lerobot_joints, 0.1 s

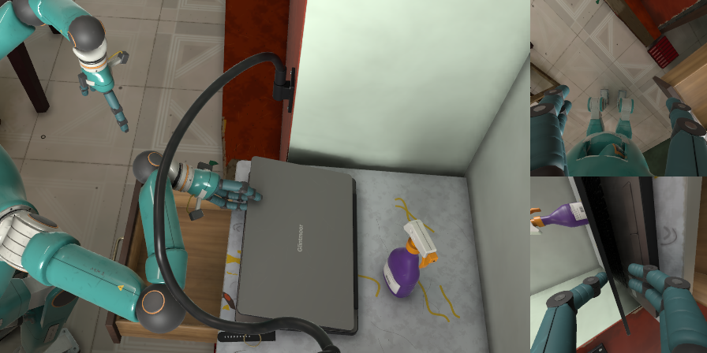R joints 73 100 -16 137 -139 107 105, 548 -431 824, 66 -61 -44, -18 45 -88, 27, tips 0 -23 146, 12 21 146, -12 21 147. L joints 145 37 -57 95 -70 112 7, 438 -38 858, 0 0 -100, 0 -100 0, 126, tips 0 75 145, 12 -74 147, -12 -74 147. Torso joints 165. Camera 44 -980 2032, 39 39 -83, 75 -66 4
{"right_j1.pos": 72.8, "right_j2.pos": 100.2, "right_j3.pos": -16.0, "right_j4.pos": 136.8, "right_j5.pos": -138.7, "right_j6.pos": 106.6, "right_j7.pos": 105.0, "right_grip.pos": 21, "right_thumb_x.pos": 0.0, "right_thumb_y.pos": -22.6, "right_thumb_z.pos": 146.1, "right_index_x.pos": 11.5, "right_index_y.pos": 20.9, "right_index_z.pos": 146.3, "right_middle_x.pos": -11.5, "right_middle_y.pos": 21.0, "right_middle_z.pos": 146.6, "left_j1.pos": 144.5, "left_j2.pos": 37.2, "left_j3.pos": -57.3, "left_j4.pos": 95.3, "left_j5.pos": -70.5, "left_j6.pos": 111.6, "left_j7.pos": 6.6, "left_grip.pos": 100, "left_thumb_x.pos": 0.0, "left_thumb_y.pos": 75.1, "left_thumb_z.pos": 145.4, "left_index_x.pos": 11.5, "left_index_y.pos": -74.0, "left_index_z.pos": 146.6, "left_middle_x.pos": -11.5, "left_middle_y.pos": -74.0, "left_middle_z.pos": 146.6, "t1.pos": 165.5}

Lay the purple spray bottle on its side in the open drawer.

{"right_j1.pos": 75.4, "right_j2.pos": 97.6, "right_j3.pos": -15.2, "right_j4.pos": 136.3, "right_j5.pos": -137.7, "right_j6.pos": 106.4, "right_j7.pos": 104.1, "right_grip.pos": 17, "right_thumb_x.pos": 0.0, "right_thumb_y.pos": -16.5, "right_thumb_z.pos": 144.1, "right_index_x.pos": 11.5, "right_index_y.pos": 22.4, "right_index_z.pos": 146.3, "right_middle_x.pos": -11.5, "right_middle_y.pos": 22.4, "right_middle_z.pos": 146.6, "left_j1.pos": 144.6, "left_j2.pos": 37.2, "left_j3.pos": -57.3, "left_j4.pos": 95.2, "left_j5.pos": -70.5, "left_j6.pos": 111.6, "left_j7.pos": 6.6, "left_grip.pos": 100, "left_thumb_x.pos": 0.0, "left_thumb_y.pos": 75.1, "left_thumb_z.pos": 145.4, "left_index_x.pos": 11.5, "left_index_y.pos": -74.0, "left_index_z.pos": 146.6, "left_middle_x.pos": -11.5, "left_middle_y.pos": -74.0, "left_middle_z.pos": 146.6, "t1.pos": 165.5}
